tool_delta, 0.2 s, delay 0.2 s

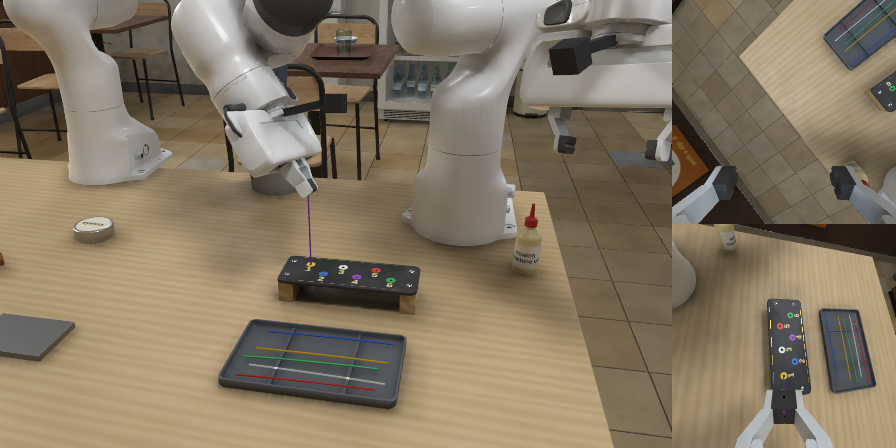R -42 294 747, 53 77 -35, -27 -23 -93, 0. L 266 186 577, -14 93 -33, -63 18 76, 80. Camera 431, 0 42 91, 100 1 0

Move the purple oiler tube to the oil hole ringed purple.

R503501496
